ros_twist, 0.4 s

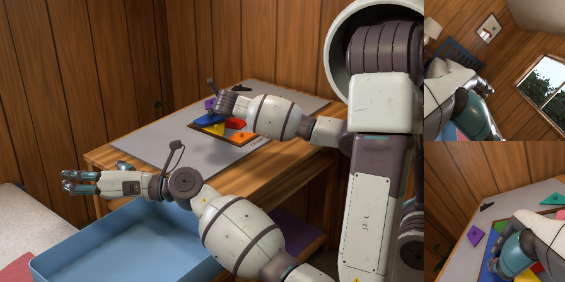R 770 -375 52, 77 -16 -62, -26 -96 -8, 0, tips 21 44 153, 24 73 155, 9 55 79. L 632 385 238, 95 -26 -18, -29 -94 -16, 119, tips 21 14 152, 30 -130 154, 6 -130 154. Base. Camera -173 1083 865, 48 -73 -48, -85 -53 -4

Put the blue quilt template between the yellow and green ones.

right_twist: {linear: {x: 0.004, y: -0.001, z: -0.023}, angular: {x: 0.02, y: 0.11, z: -0.10}}
right_gripper: {position: 0.000}
right_thumb: {thumb_x: 0.000, thumb_y: 0.000, thumb_z: 0.000}
right_index: {index_x: 0.000, index_y: 0.000, index_z: 0.000}
right_middle: {middle_x: 0.000, middle_y: 0.000, middle_z: 0.000}
left_twist: {linear: {x: 0.000, y: 0.000, z: 0.000}, angular: {x: 0.00, y: 0.00, z: 0.00}}
left_gripper: {position: 0.119}
left_thumb: {thumb_x: 0.000, thumb_y: 0.000, thumb_z: 0.000}
left_index: {index_x: 0.000, index_y: 0.000, index_z: 0.000}
left_middle: {middle_x: 0.000, middle_y: 0.000, middle_z: 0.000}
cmd_vel: {linear: {x: 0.000, y: 0.000}, angular: {z: 0.000}}
